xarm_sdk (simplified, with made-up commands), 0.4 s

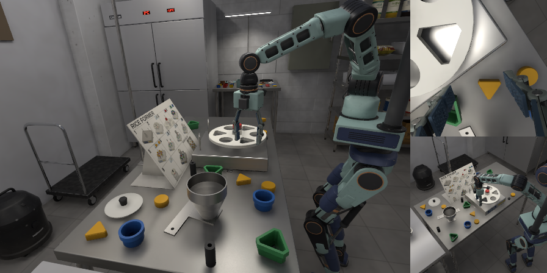R 369 448 167, 0 -1 -100, -100 -2 0, 78. Base. Camera 39 1171 502, 55 -74 -38, -81 -58 -6
arm.set_servo_cartesian([369.4, 448.0, 166.8, 180.0, -0.3, -89.1])
arm.set_gripper_position(482)
base.move(0.0, 0.0, 0.0)

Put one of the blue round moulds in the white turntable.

arm.set_servo_cartesian([307.9, 517.2, 132.2, 179.7, 0.1, -75.9])
arm.set_gripper_position(488)
